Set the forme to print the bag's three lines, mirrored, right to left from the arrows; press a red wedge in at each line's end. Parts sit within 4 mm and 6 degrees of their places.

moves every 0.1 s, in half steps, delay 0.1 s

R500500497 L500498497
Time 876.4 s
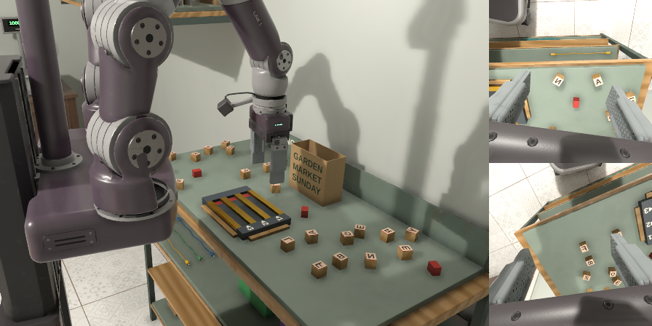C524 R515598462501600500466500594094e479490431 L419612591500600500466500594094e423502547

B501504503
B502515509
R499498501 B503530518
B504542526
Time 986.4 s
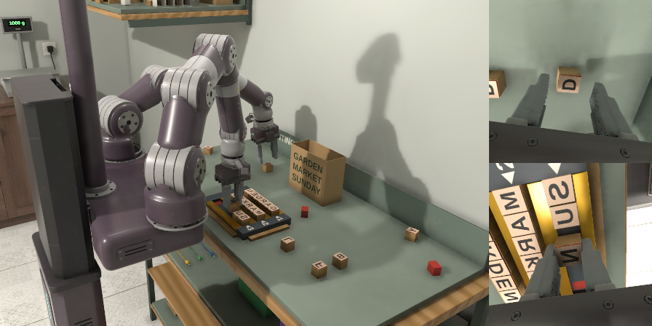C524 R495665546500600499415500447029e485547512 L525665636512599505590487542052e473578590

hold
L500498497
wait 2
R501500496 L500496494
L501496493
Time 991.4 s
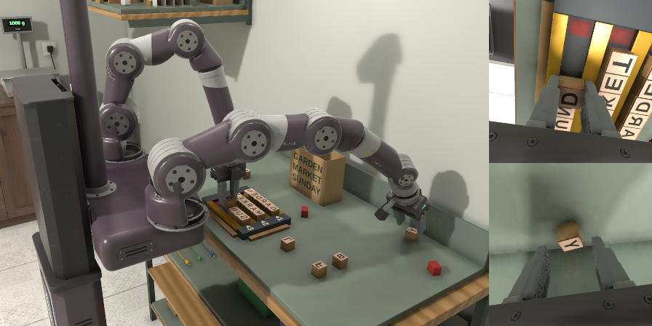C524 R622665521537587532435499576052e541583482 L492665551500600500585500553029e464544546

hold
hold
hold
L497500503
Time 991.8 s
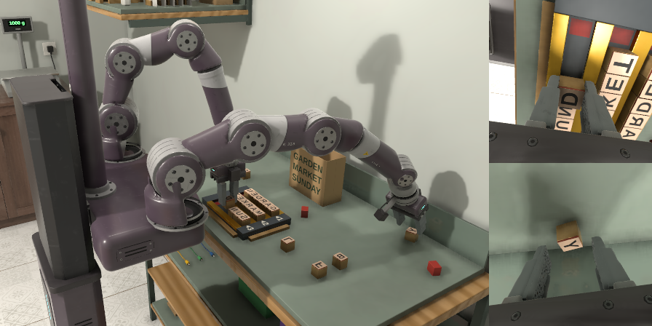C524 R621665521537587533435499576052e541583482 L492665551500600500585500553029e464544546

R496498501 L497500506
L497498503
hold
hold
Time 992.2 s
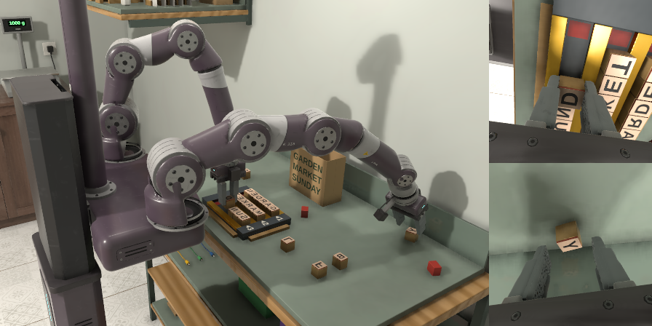C524 R621665521537587533435500576052e541583482 L491665552500600500584500553029e464544546

hold
L500504494500500503500
R497498500500500497494 L501510490500502506500
R500506503 L503512491
R506514506 L501512496
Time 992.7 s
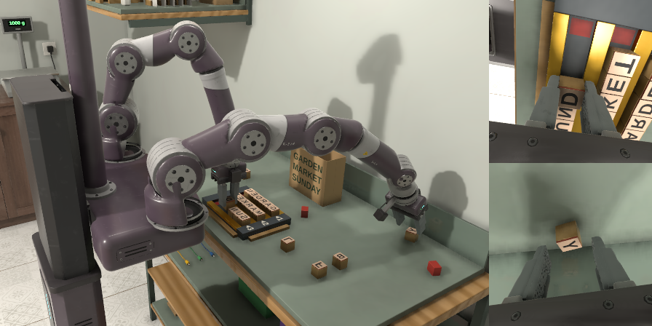C524 R621665521538587533435500576052e541582482 L492666550498600501585501553029e466545545

R509520508 L499514496
R509522508 L499514496
R507520507 L500510494
R506518506 L501508496
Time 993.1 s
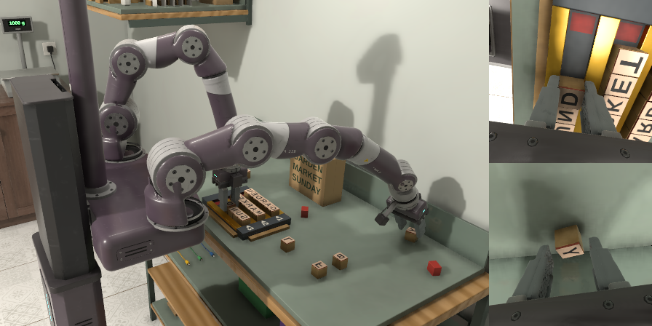C524 R623669523538587533435500576046e542589483 L492669550498600501585502553029e468547545

R504512504 L500504497
R501506504500500500460 L499500499499500499510
R499500501500500500460 L499500499500500500507
R497498500501500499470 L497500500500500500500
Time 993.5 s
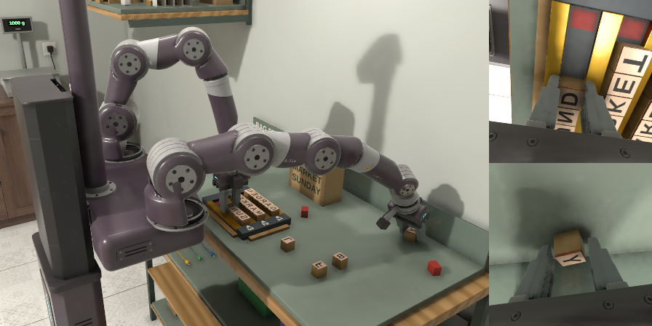C524 R625673524538587532435500576029e543595484 L493670549498600500585502553029e468548545

hold
R497496500 L497496500
R494490497 L499480501
R490478493 L499464504500498500500
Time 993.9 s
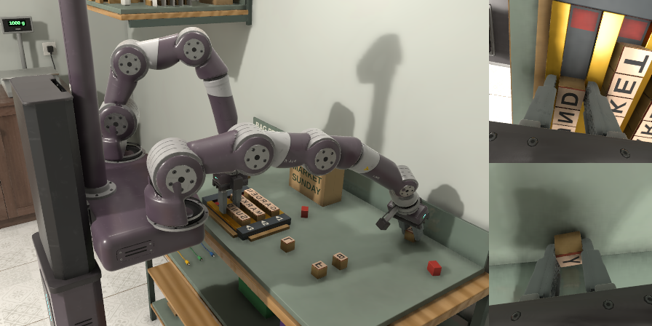C524 R625673524538586533435500576029e543595483 L493670549498600500585502553036e468548545

R484464488 L493452521501490499500
R480452486499498501500 L487450545501480499500
R474440486499492501500 L480464584503468497500
R469434486499488501500 L475482615504456499516e470496557
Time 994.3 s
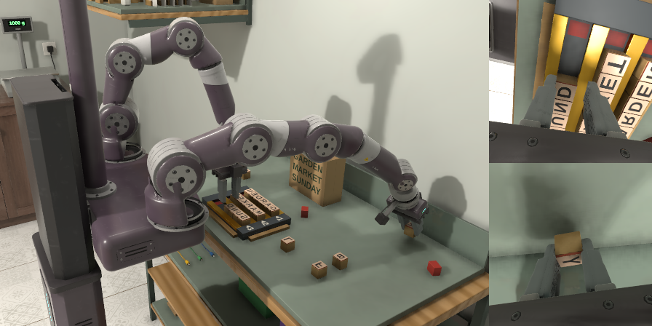C524 R622666522538586533435500576029e542585482 L492661554499600501581501559036e462541547

R447438488499482501500e479414488 L471492631504444499500e482504536
R425452491499478501500e487444493 L470494632506438497500e476508565
R408468494500476500500e463424489 L470494632507432496500e488504538
R398488499500476500500 L469498629507430496500e478516563
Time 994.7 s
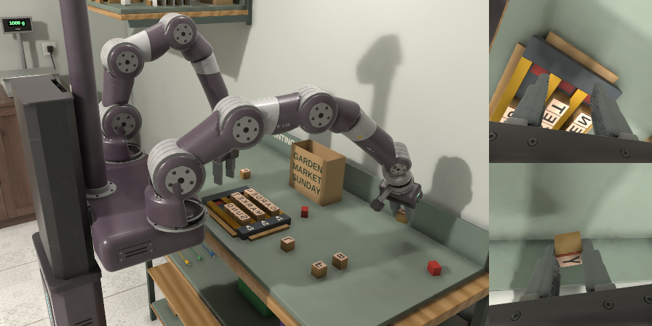C524 R612654519534587537426501567029e536568479 L487658580500600503552498585052e456541560

R400502500500476500500 L471498633507426493500e486512570
R407522501500476503500e484486496 L471502633507424493500e483520567
R435540501500480503500 L471500633506422491500
R462558502501486501500 L471498633507422490500
